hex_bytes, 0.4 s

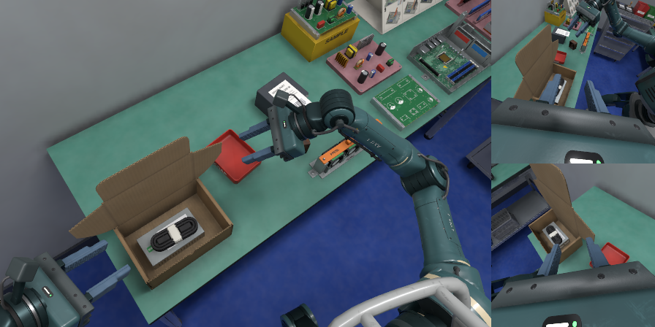R 64 701 402, -78 62 -9, -11 0 99, 49. L -162 613 134, 60 49 63, 73 0 -68, 46. Base. Camera 970, 8 89 46, 100 -9 0

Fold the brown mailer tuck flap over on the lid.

7C193C8C09607FC6DD9536EA50390174C7FC891940800800800
